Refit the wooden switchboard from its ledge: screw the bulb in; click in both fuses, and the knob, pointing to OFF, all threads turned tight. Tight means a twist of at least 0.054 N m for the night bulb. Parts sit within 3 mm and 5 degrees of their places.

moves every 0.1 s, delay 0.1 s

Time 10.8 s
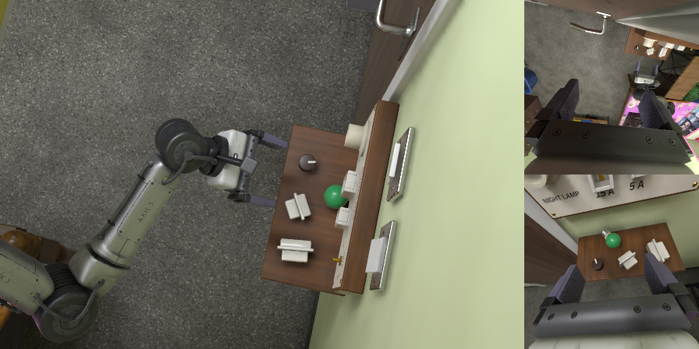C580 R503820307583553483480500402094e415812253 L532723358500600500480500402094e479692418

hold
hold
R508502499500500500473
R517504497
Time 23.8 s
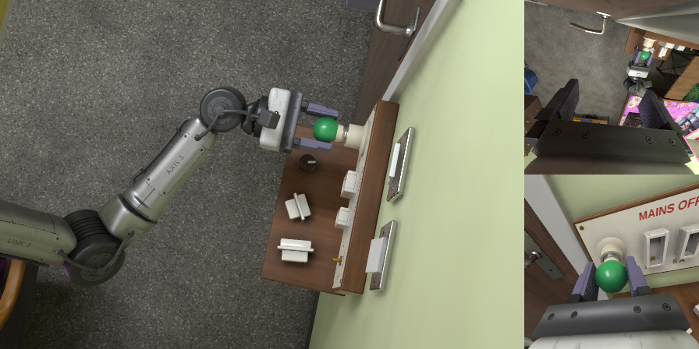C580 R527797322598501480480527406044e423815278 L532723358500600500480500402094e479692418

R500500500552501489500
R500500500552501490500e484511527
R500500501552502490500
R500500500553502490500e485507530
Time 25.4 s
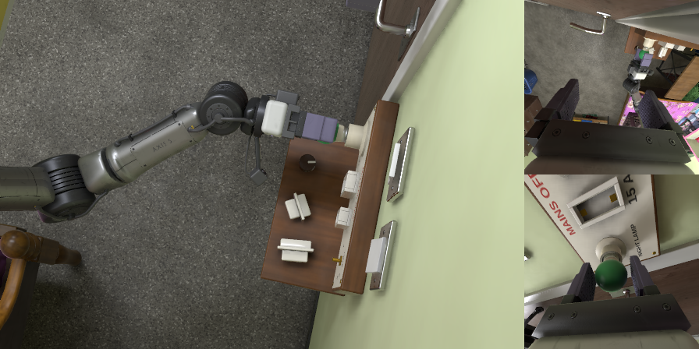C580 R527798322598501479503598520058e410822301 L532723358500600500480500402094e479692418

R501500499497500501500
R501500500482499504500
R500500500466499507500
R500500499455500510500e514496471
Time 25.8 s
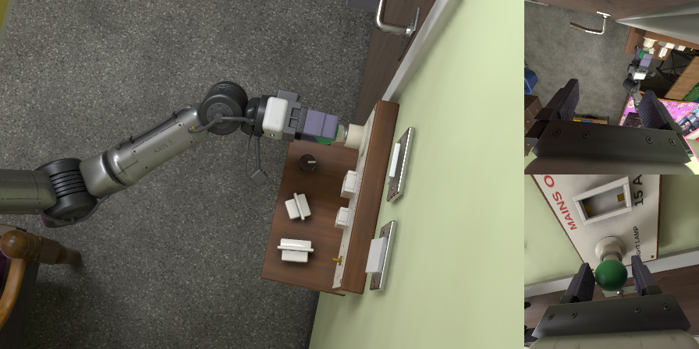C580 R527798322598501479497600493058e412821297 L532723358500600500480500402094e479692418

R500500499449500511500
R501500499446499511500e517491468
R500500500445499512500
R500500500445499512500e518487471
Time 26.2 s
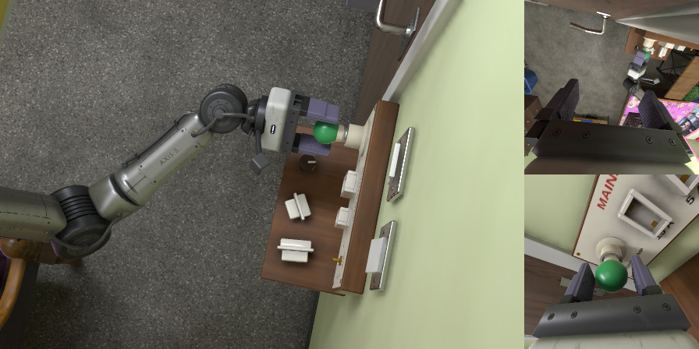C580 R527798322598501479483562424058e419818283 L532723358500600500480500402094e479692418

R500500501446499512500
R501500500446499512500e519484475
R500500500446499512500
R500499499445499511500e519481478
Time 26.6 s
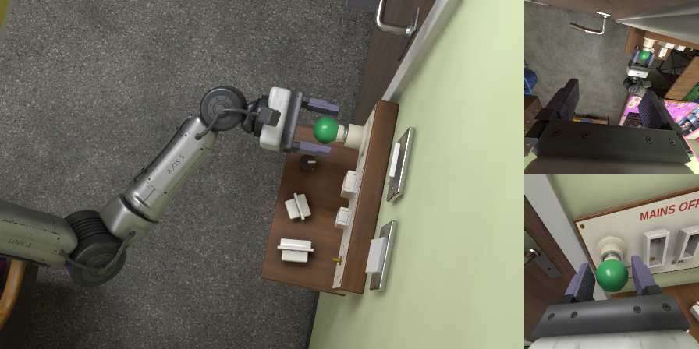C580 R527798322598502479480483404058e427811272 L532723358500600500480500402094e479692418

R500500500445499511500
R501500500446499512500e519478483
R501500501446500512500
R500499500445499512500e520476486
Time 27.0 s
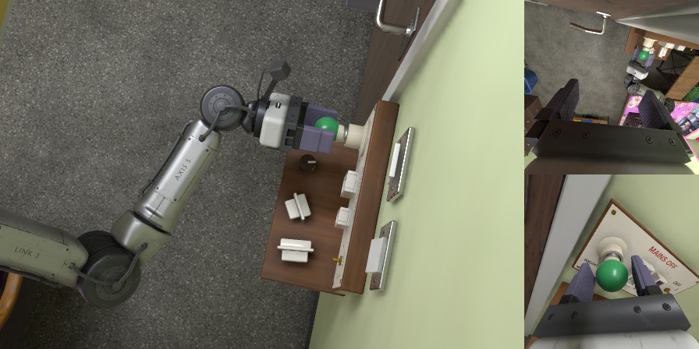C580 R527798322598501479490414449058e435802264 L532723358500600500480500402094e479692418

R500500500446499512500
R500500499446499511500e519474489
R500500501446499511500
R501500500445500512500
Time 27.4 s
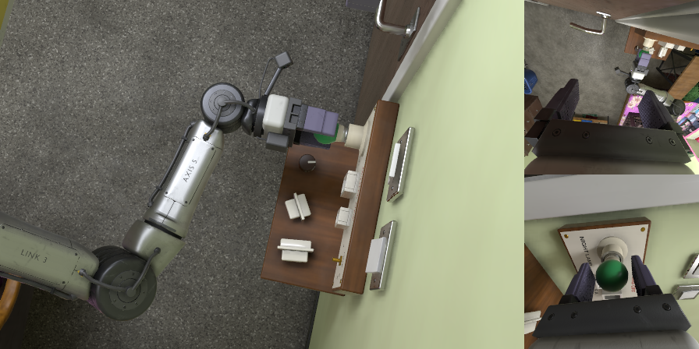C580 R527798322598501479507405529058e443791259 L532723358500600500480500402094e479692418

R501500500445500512500e518472496
R500500500446499512500
R500499500448499511500e517470498
R500500500452499510500
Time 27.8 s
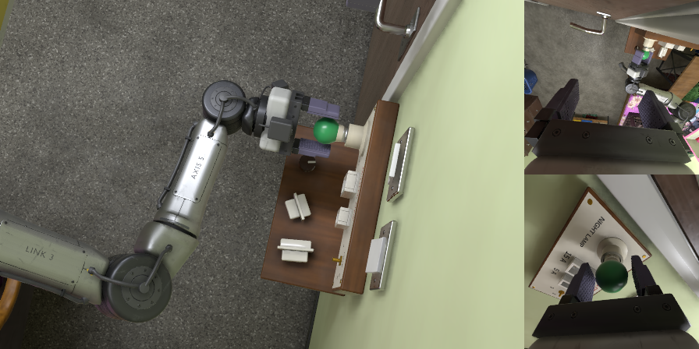C580 R527798322598501479519459589058e451778258 L532723358500600500480500402094e479692418

R500500501459499509482
R500500500476500506500
R500500500492500502500
hold
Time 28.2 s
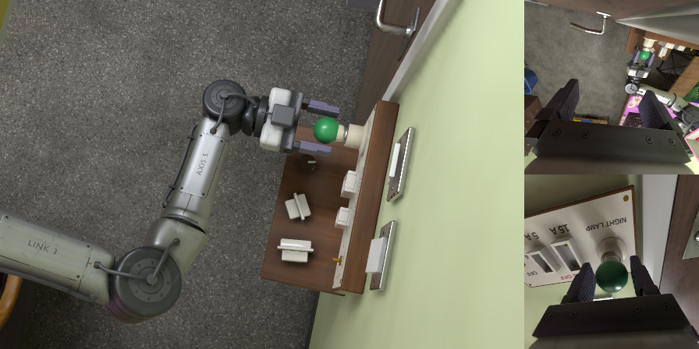C580 R527798321598501479521498598046e454772258 L532723358500600500480500402094e479692418

hold
hold
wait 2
R500500500522500495500e495511500
R500500501544501491500
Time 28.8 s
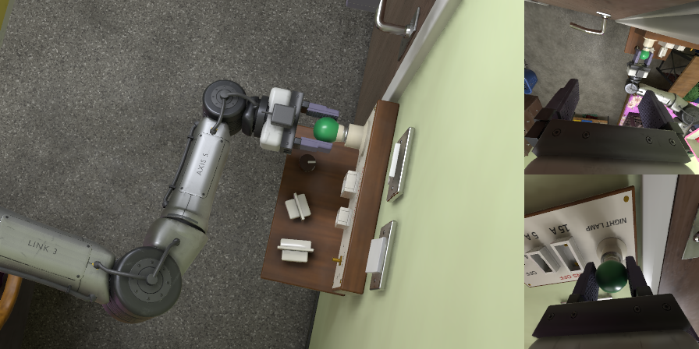C580 R527798322598501479521494598044e453774258 L532723358500600500480500402094e479692418

R500500500552501489500
R500500500553501489500e484528501
R500500500553501489500
R500500500553501489500
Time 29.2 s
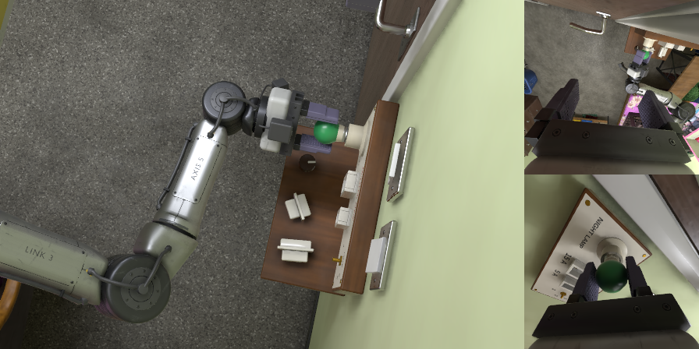C580 R527798322598501480514424563044e446786258 L532723358500600500480500402094e479692418

R500500500552501490500e483526507
R500500500552501490500
R500500500553501490500e484524510
R500500500553501490500
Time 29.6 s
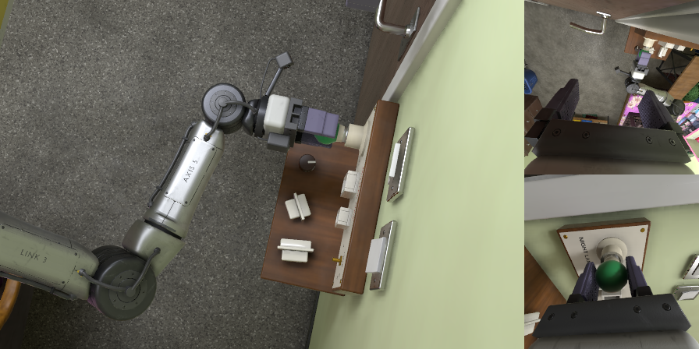C580 R527798322598501480498401489044e439798262 L532723358500600500480500402094e479692418

R500500500552501490500
R500500500552501490500e483520515
R500500500552501489500
R500500500552501489500e483519517
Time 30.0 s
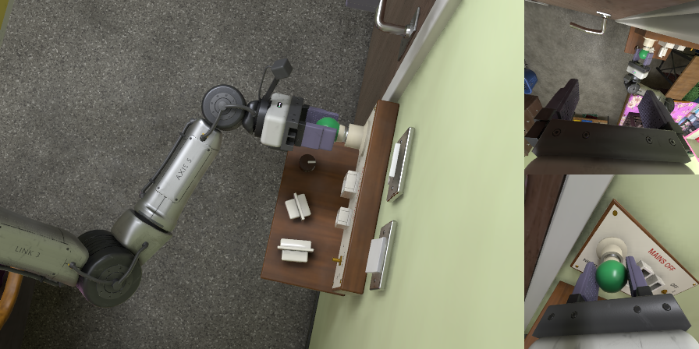C580 R528798322598502479484440422044e431807269 L532723358500600500480500402094e479692418

R500500500552501489500
R500500500552501489500e482517521
R500500500552501489500
R500500500553502489500e483514524
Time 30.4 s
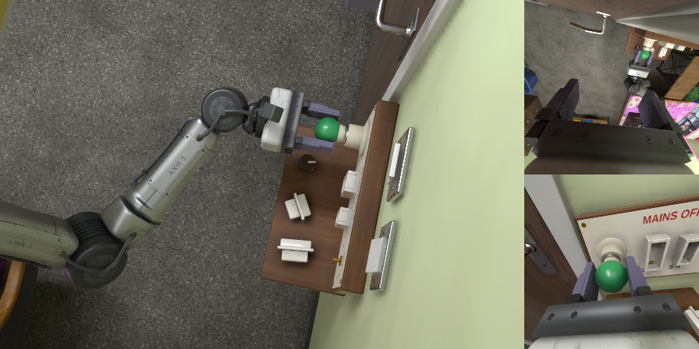C580 R528797322598502480480516403044e423815278 L532723358500600500480500402094e479692418

R500500500553502489500
R500500500552502489500e484511528
R500500500552501489500
R500500500552501490500e484508530
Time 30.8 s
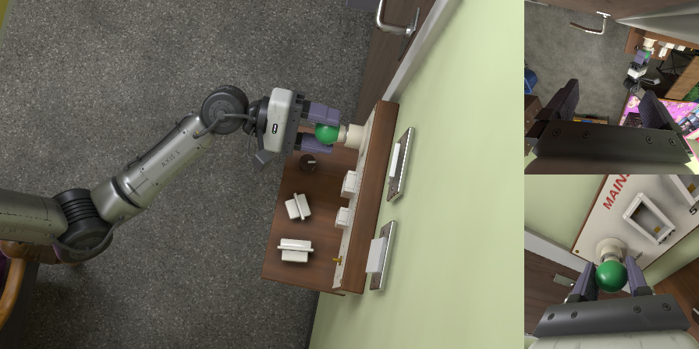C580 R528797321598501480488583446044e416820289 L532723358500600500480500402094e479692418

R500500501553501490500
R500500501549501490500e486503530
R500500500530501494500
hold
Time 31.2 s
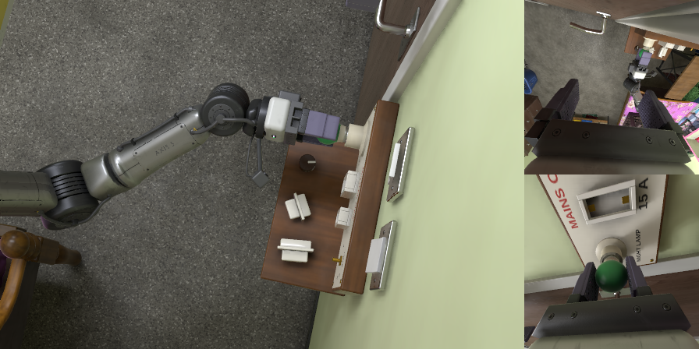C580 R528798321598501479502599516044e411821301 L532723358500600500480500402094e479692418

R499500500502500500500
hold
R499500501500500501515
hold
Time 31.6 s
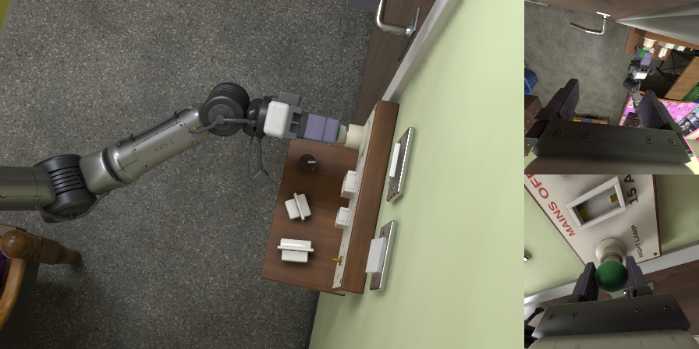C580 R528798321598501479503598520044e410821301 L532723358500600500480500402094e479692418

hold
hold
hold
hold
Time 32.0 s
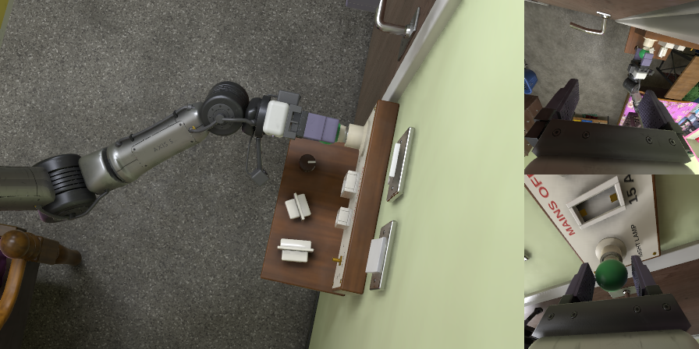C580 R528798322598502479502598520058e410821301 L532723358500600500480500402094e479692418

R501500500497500500500
R501500500482500503500
R500500500466499507500e510498477
R500500499454499510500
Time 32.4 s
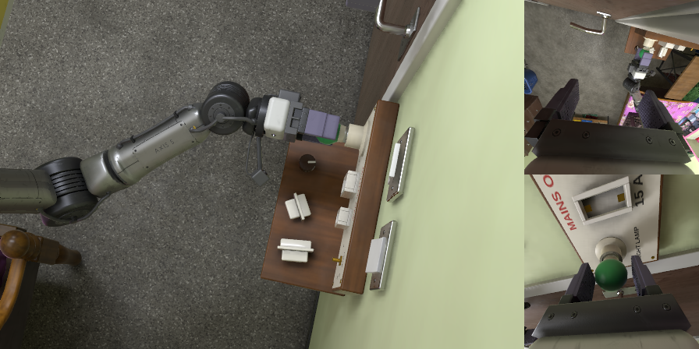C580 R528798322598501479497600493058e412821296 L532723358500600500480500402094e479692418

R500500499447500511500e517494468
R500500500445500512500
R501500500445499512500e518489469
R501499500445499512500
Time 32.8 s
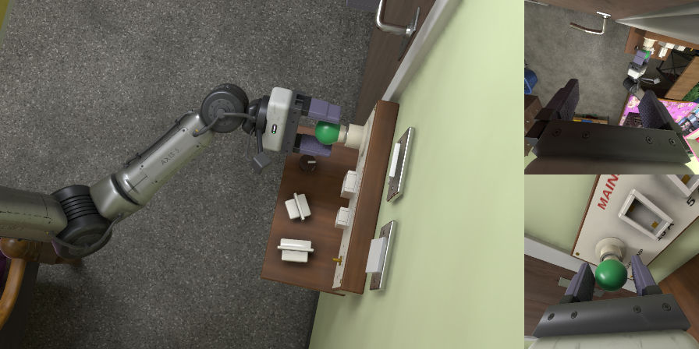C580 R528798322598501479483561423059e420817283 L532723358500600500480500402094e479692418

R500500499444499512500e518485473
R500500500445499512500
R500500500445499512500e519482476
R500500500445499512500
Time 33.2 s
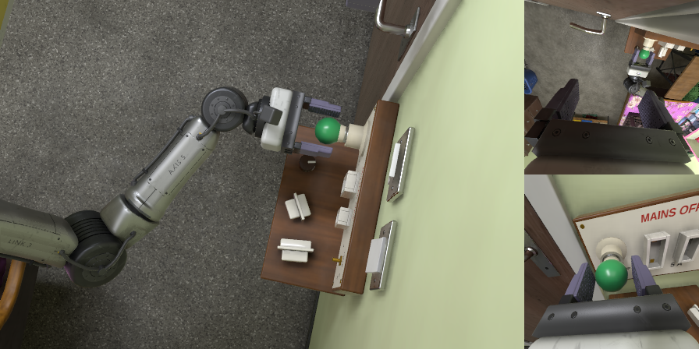C580 R528798322598501479480480404059e428810272 L532723358500600500480500402094e479692418

R501500500444499512500e520479480
R501500500444499512500
R500499500445499512500
R500500500445499512500e519476486
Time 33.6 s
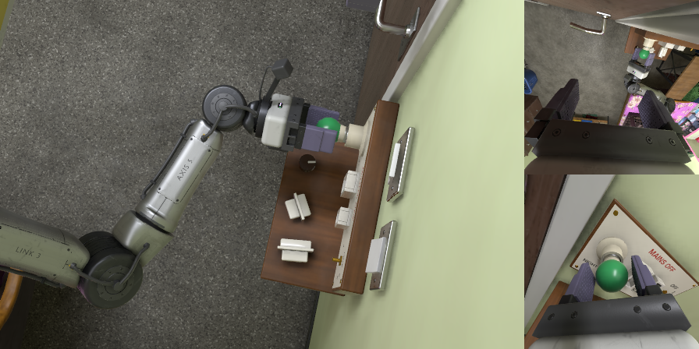C580 R528797321598501479491412453059e436801264 L532723358500600500480500402094e479692418

R500500500445499512500
R501500500444500512500e519473490
R500500501444499511500
R500500500445499512500e518471493
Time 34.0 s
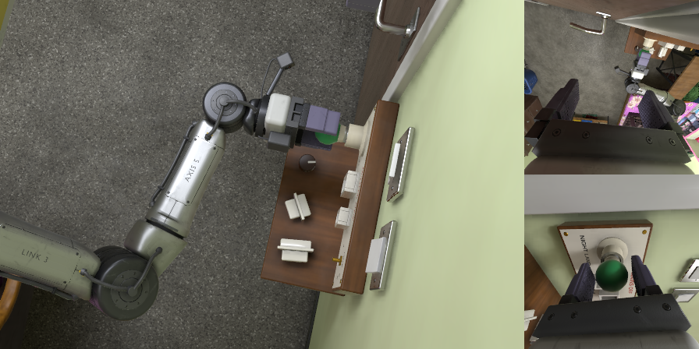C580 R528798322598501479508407535059e444790259 L532723358500600500480500402094e479692418

R500500500446500512500
R501499500451499510500
R500500500459499509483e513477499
R500500500476500505500
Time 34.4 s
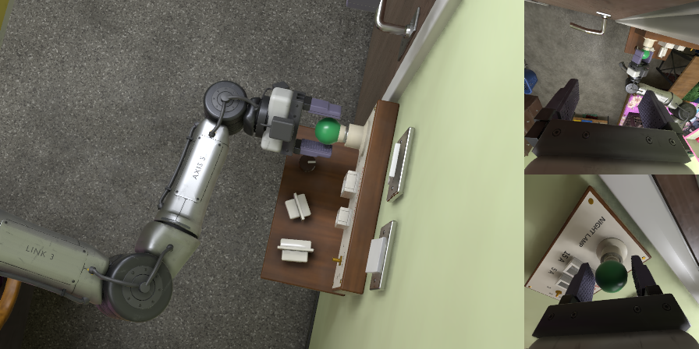C580 R528798321598501479519457588058e451778258 L532723358500600500480500402094e479692418

R500500501492500502500
hold
R500499500
hold
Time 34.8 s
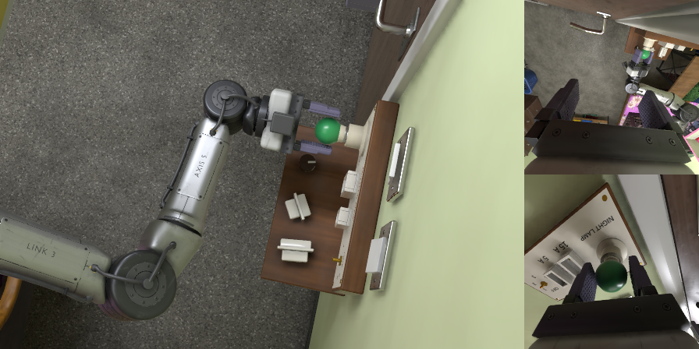C580 R528798322598502479520464591044e452777258 L532723358500600500480500402094e479692418

hold
hold
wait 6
R501499500522500495500
R501499500545501490500
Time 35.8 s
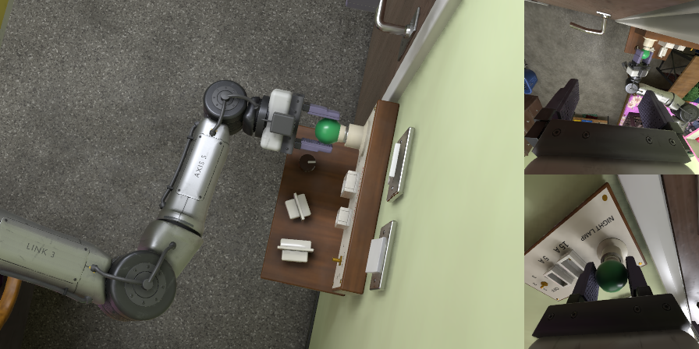C580 R528798322598502479519452586044e450779258 L532723358500600500480500402094e479692418

R501499500553501489500e485527502
R501499500553501489500
R501499500553501489500
R501499500553501489500e483525508
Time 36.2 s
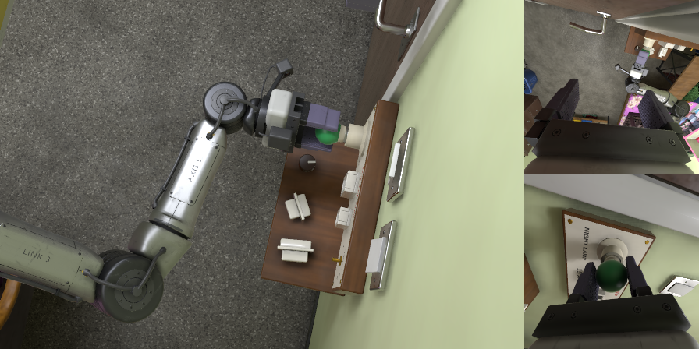C580 R528798322598502479506403523044e443792260 L532723358500600500480500402094e479692418

R501499500553501489500
R501499500553501489500e483523511
R501499500553501489500
R501499500553501489500e483521514
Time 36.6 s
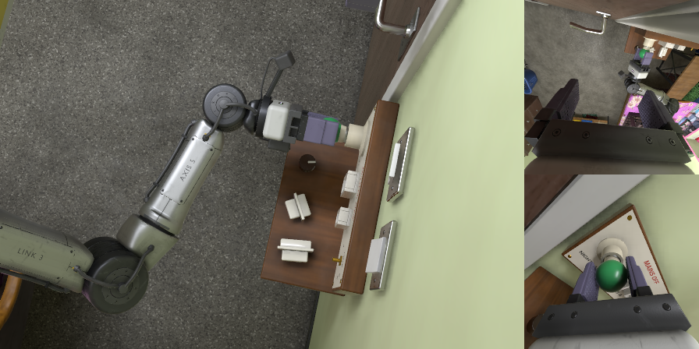C580 R528797322598502479490417446044e435802265 L532723358500600500480500402094e479692418

R501500500553501489500
R501500500552501488500e482519518
R501500500552501488500
R501500500553501489500e483517521
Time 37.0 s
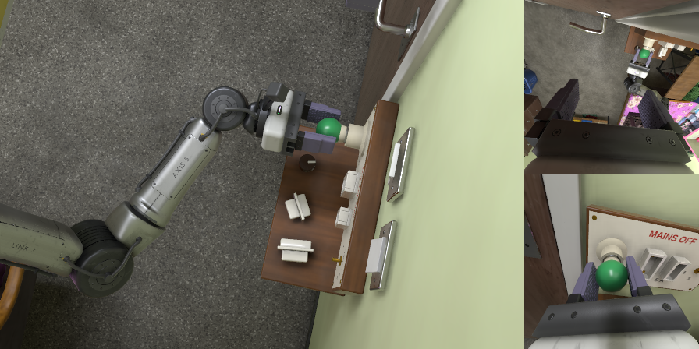C580 R528797321598501480480484403044e427811273 L532723358500600500480500402094e479692418

R501500500553501489500
R501500500553501489500e483514524
R501500500553501489500
R501500501553501489500e484511528
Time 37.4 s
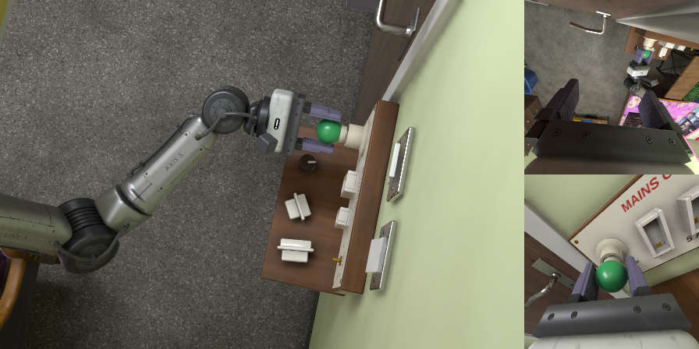C580 R528797321598501480483561423044e420817283 L532723358500600500480500402094e479692418

R501500501553501489500
R501500501553501490500e485508531
R501500501553501490500
R501500501550501490500e487503531
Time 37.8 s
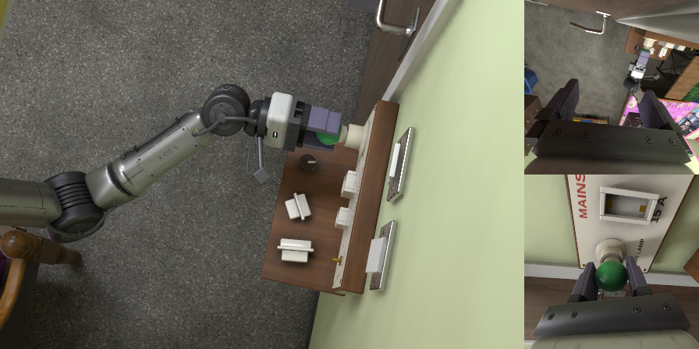C580 R528797321598501480497600492044e413821297 L532723358500600500480500402094e479692418

R500500501531501494500
hold
R500499501501500500500
hold
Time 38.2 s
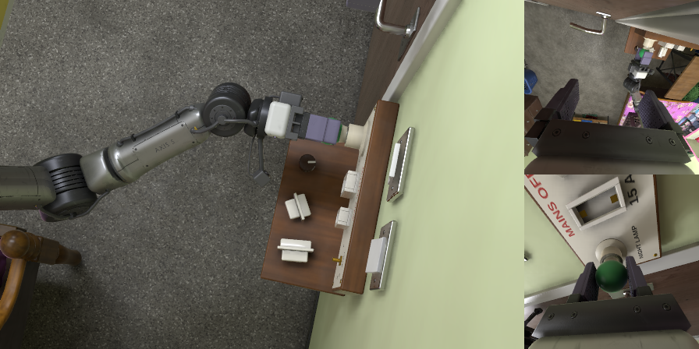C580 R528798321598501479503598520044e411821301 L532723358500600500480500402094e479692418

R500499501500500500515
hold
hold
hold
hold
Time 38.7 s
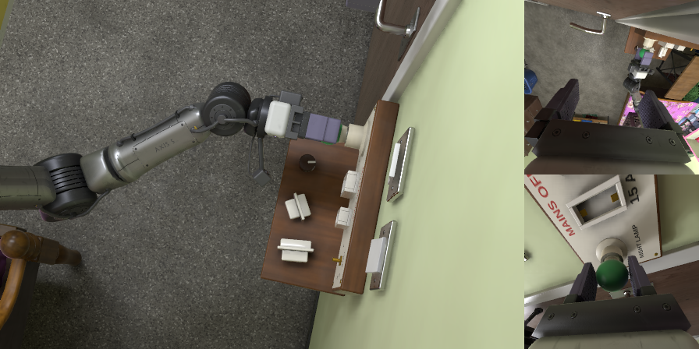C580 R528797322598501479503598520058e411821302 L532723358500600500480500402094e479692418

hold
R500501500497500501500
R500501500482500504500
R500500500466499507500e510498476
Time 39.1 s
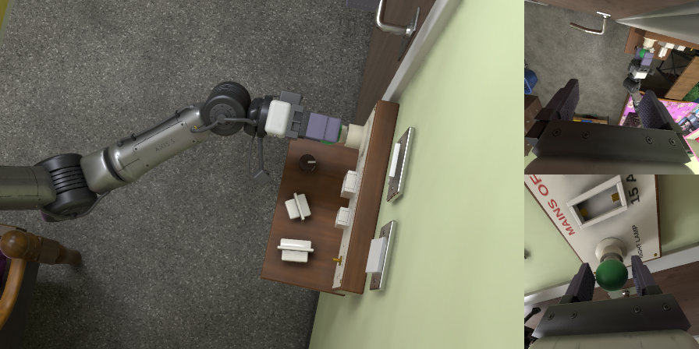C580 R528797322598501479500600508059e412821300 L532723358500600500480500402094e479692418

R501499499454499510500
R501499499447499511500e517493468
R500500500445499512500
R500500500445499512500e518489469
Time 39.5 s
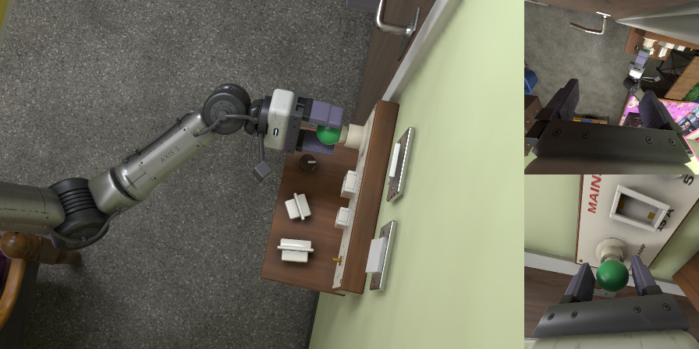C580 R528797321598501479486577437059e418818286 L532723358500600500480500402094e479692418

R500500500445499512500
R501500500444499512500e519485473
R500500501444499512500
R500500500445499511500e519482477
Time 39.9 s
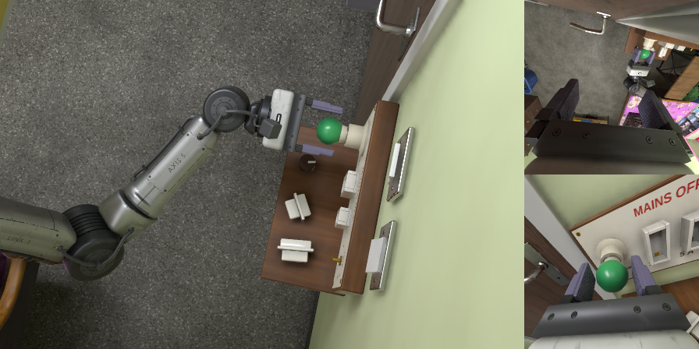C580 R528797322598501479479500402059e426812275 L532723358500600500480500402094e479692418

R500500500445499512500
R501500499444499512500e519479480
R501500500445499512500
R500499500445499512500e520477484
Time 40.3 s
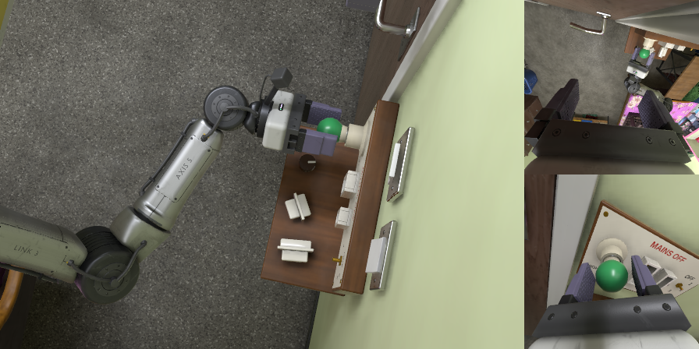C580 R528797321598501479487424436059e434803266 L532723358500600500480500402094e479692418

R500500501445499512500
R500500500445499512500
R500500500444499512500e519473490
R500499501444499511500
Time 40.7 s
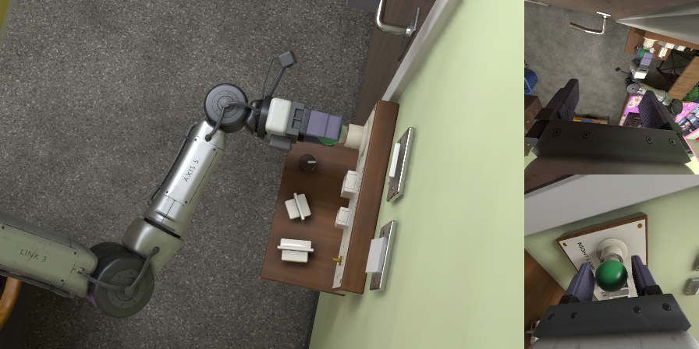C580 R528797322598502479505401515059e442792260 L532723358500600500480500402094e479692418

R501500500445499511500e519471494
R501500500446500512500
R500500499451500511500
R500500500459499509482e513477499
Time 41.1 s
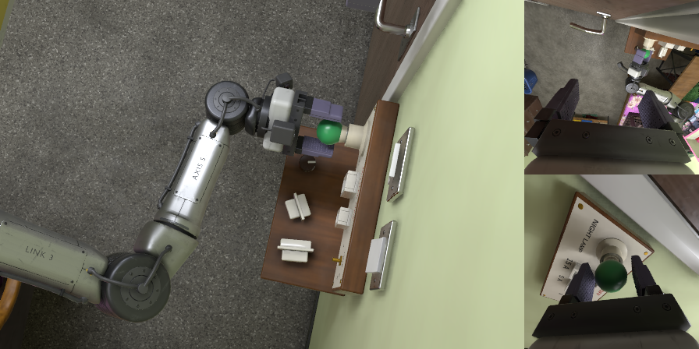C580 R528797321598501479518444581059e450781258 L532723358500600500480500402094e479692418

R500500500476499505500
R500499500492500502500
hold
R500500501
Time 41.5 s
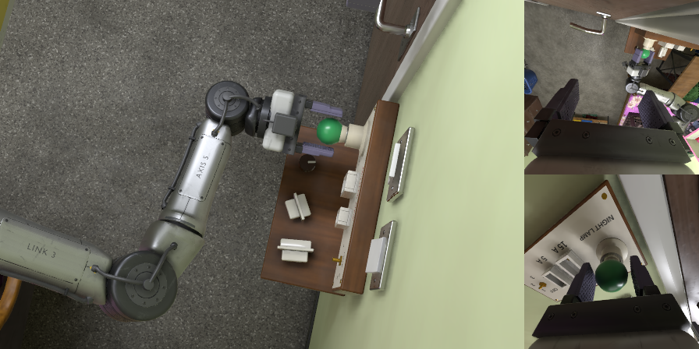C580 R528797321598501479520464591046e452777258 L532723358500600500480500402094e479692418

hold
hold
hold
R501500501523500495500
R501500501546500490500
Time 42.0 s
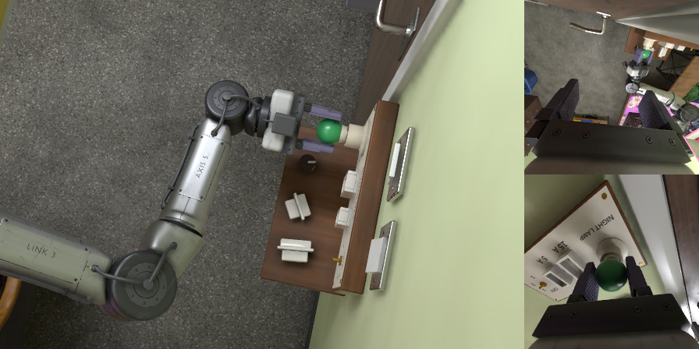C580 R528797321598501479520460589043e451779258 L532723358500600500480500402094e479692418

R501500501555501489500e483528503
R501500501556501489500
R501500501555501488500e483527507
R501500501555501488500
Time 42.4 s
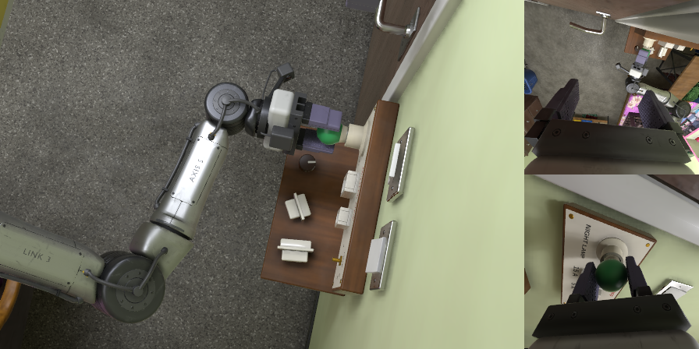C580 R528797321598501479508405531043e443791260 L532723358500600500480500402094e479692418

R501499502555501488500
R501499502556501489500e482524513
R501499502555501489500
R501499502555501488500e482522515
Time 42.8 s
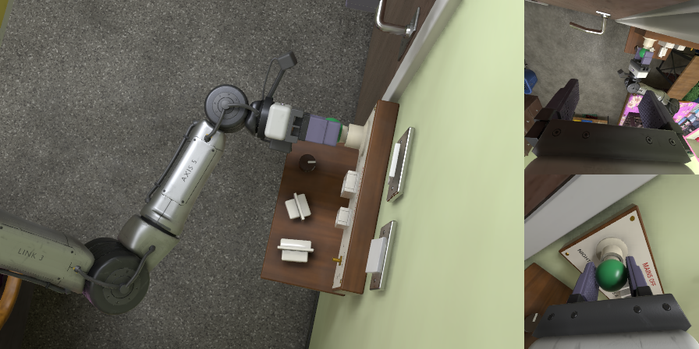C580 R529798321598502479491414451043e435802266 L532723358500600500480500402094e479692418

R501499501555500488500
R500498501555500488500e482520518
R500498501555501488500
R500498501554501488500e483517523
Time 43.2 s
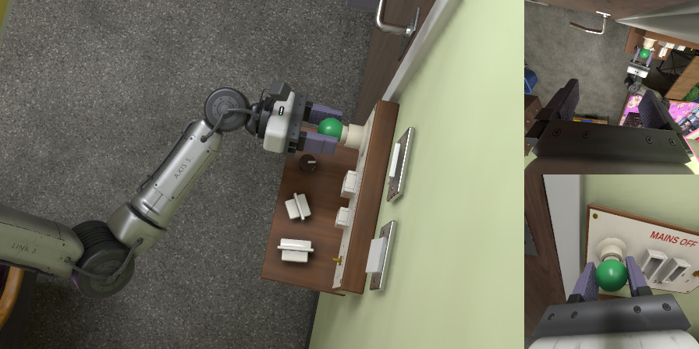C580 R529798321598502480480481404044e427811273 L532723358500600500480500402094e479692418

R500498501550501489500
R500498500545501490500e486512522
R500499500541502491500
R500499500538502492500e489508520
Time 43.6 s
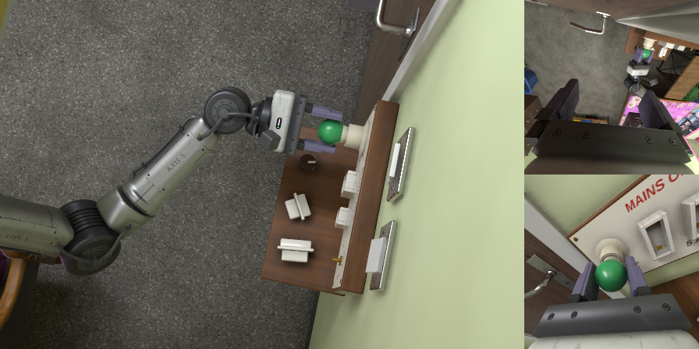C580 R529798321598501480482553417044e420817283 L532723358500600500480500402094e479692418

R500499500537501493500
R500499500537501492500
R500499501538501492500e489506522
R500500501538500492500
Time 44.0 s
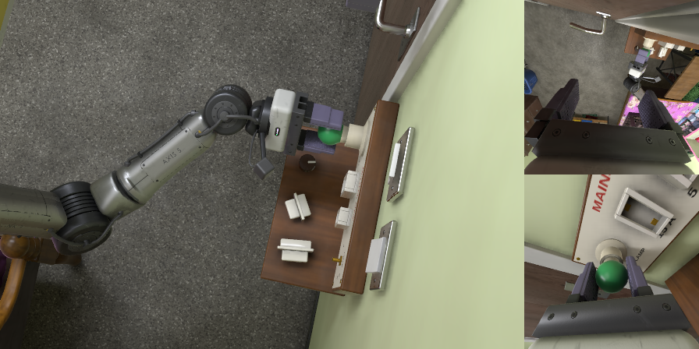C580 R529797321598501479490590458044e416820291 L532723358500600500480500402094e479692418

R500499501538500492500
R500499501536501492500e490502522
R500499501523501495500
hold
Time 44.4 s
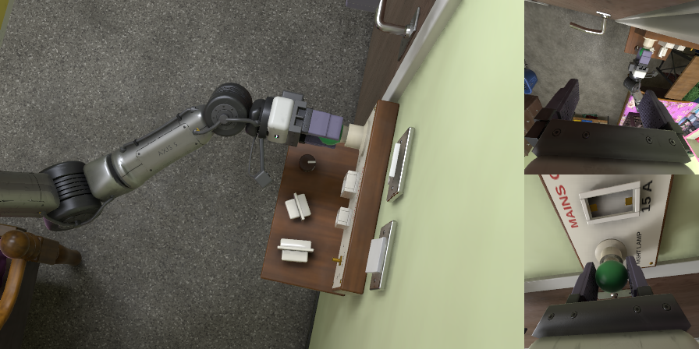C580 R529798321598502479500600508044e412821300 L532723358500600500480500402094e479692418

R500499500502500499500
hold
hold
R500499500501500500514
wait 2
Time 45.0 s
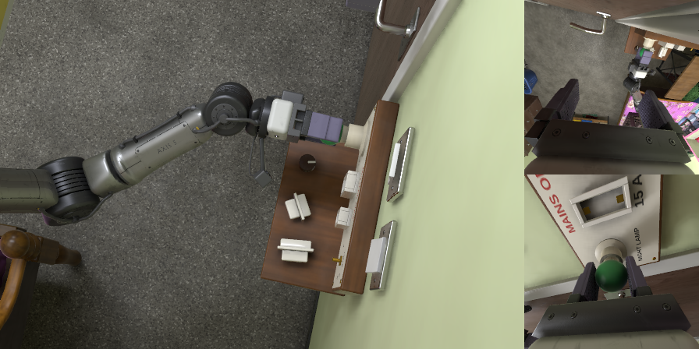C580 R529797321598502479500599511043e412821300 L532723358500600500480500402094e479692418

R500500500
R500501500500500500500
hold
hold
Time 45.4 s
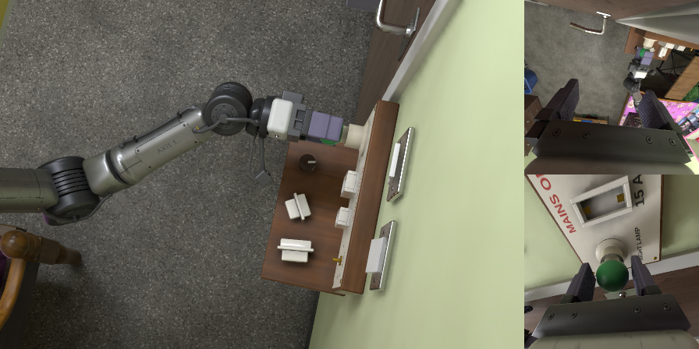C580 R529797321598502479501599511057e412821300 L532723358500600500480500402094e479692418

hold
hold
hold
R499501500
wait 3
R494500501
